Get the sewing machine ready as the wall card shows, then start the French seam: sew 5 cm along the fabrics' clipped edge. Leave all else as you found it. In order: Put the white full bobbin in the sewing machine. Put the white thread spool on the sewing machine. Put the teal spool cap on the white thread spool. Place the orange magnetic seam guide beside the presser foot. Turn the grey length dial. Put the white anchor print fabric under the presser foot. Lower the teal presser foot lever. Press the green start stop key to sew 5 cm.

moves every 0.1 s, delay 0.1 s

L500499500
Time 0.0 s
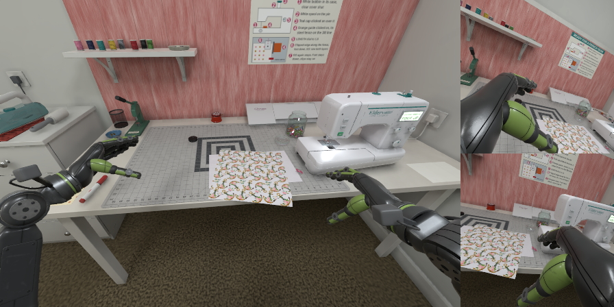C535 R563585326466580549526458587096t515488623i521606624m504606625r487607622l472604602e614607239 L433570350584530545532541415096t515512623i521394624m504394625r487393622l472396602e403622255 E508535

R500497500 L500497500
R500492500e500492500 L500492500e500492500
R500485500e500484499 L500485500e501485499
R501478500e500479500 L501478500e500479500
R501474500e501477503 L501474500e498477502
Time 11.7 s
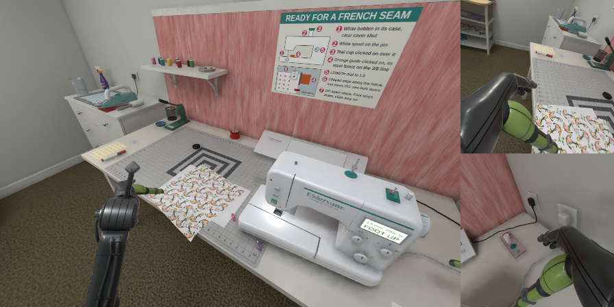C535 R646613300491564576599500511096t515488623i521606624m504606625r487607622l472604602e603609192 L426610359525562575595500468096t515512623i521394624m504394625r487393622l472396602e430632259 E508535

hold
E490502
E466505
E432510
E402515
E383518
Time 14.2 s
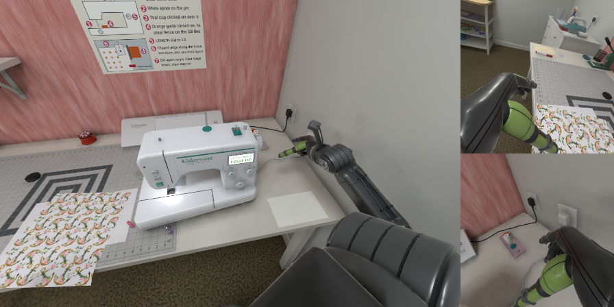C542 R556610383441564549564500577072t515488623i516605624m506544576r490540570l478538565e600606275 L356607273466562571590500543096t515512623i521394624m504394625r487393622l472396602e428630203 E465542

R499499503500501500500t500511501i499489501r500500498l501500498
R497499509500503499500
R494500518499505499500t500514501i500487501
R492501527498508498500t500512500i500487500
R490501534498510497500t500513500i500487500
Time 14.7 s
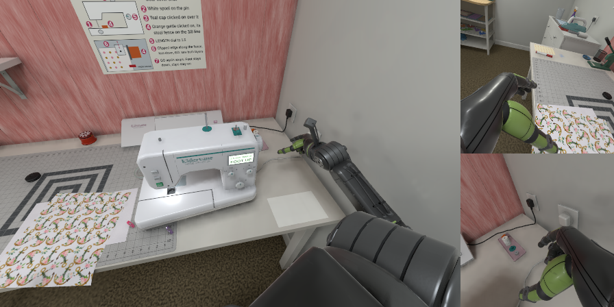C541 R555611388444565551567500574054t515499624i515594625m506543575r490540566l479539560e598607281 L356607273466562571590500543096t515512623i521394624m504394625r487393622l472396602e428630203 E465542

R490500536499511498500t500513500i500488500
R492499530499510498500t500512500i500488500e485496534
R494499520499507498500t500510500i500488500
R497498510t500509500i500495500
R498498503500501500500t500507500i500495500
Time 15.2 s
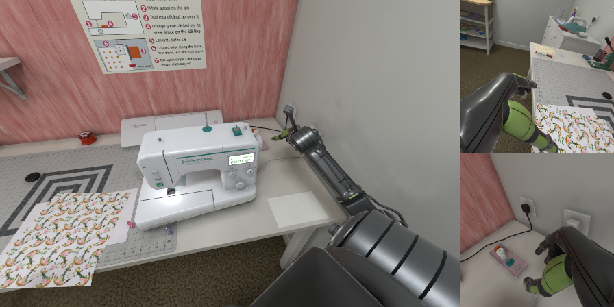C542 R552612404456569558579499561026t515517624i515574625m506543575r490540566l479539560e590606299 L356607273466562571590500543096t515512623i521394624m504394625r487393622l472396602e429630203 E465542

Rt501504499i501492499m500500499r500500499l500501499
Rt500502500i500497500m500501500r501500500
R500499499t501508498i501491498m500500499r500500499
Rt499500500i499503500m500500501r500500501
hold
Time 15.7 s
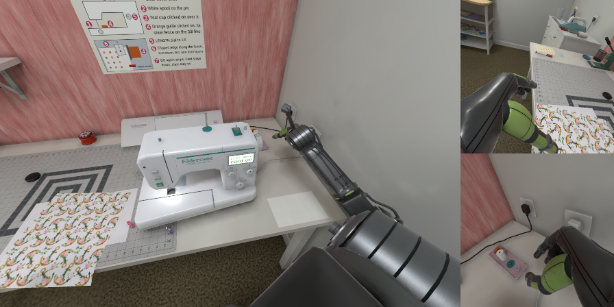C542 R551612406456569558580499561015t516525624i516567625m506544574r490540566l479539559e589606301 L356607273466562571590500543096t515512623i521394624m504394625r487393622l472396602e429630203 E465542

R499498498i499505501
Rt500498501
hold
hold
hold
R499507505500499499500t500502500
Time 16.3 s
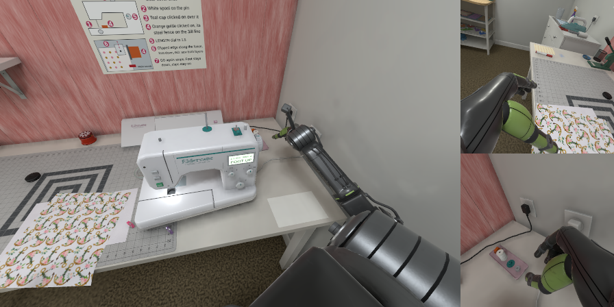C542 R551612405456569558580499561017t515524625i515569625m506543575r490540567l479540559e589606301 L356607273466562571590500543096t515512623i521394624m504394625r487393622l472396602e429630203 E465542

R497518512501497499500t500501500i500499500
R495528520502496499500
R494536526502495499500e489504508
R493540528502494499500
R494539528502494498500
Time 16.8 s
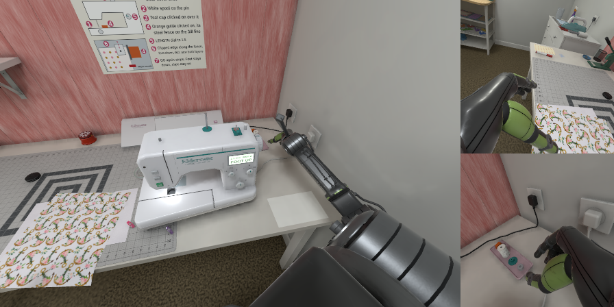C542 R549626416454568556575497566016t515525625i515569625m506543575r490540567l479540559e585608303 L356607273466562571590500543096t515512623i521394624m504394625r487393622l472396602e429630203 E465542

R494539528502494498500
R494538527502494498500
R495531521502495499500
R496521515501497499500
R498510507501498499500
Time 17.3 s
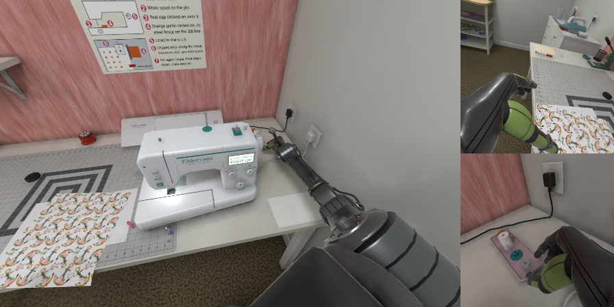C542 R546647429449568553567493574016t515525625i515569625m506543575r490540567l479540559e574609311 L356607273466562571590500543096t515512623i521394624m504394625r487393622l472396602e429630203 E465542

hold
hold
hold
R498500504
R497501509
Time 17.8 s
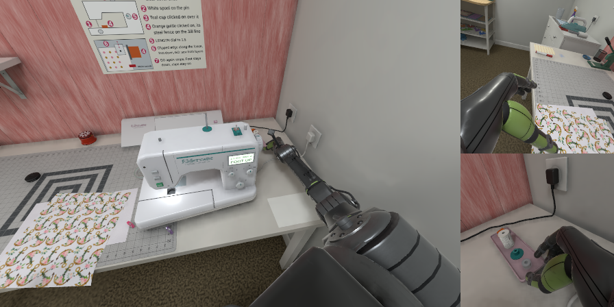C542 R546649431449568553566492575016t515525625i515569625m506543575r490540567l479540559e572609314 L356607273466562571590500543096t515512623i521394624m504394625r487393622l472396602e429630203 E465542

R495504513
R494508514
R495509510
R498508503
R499506499
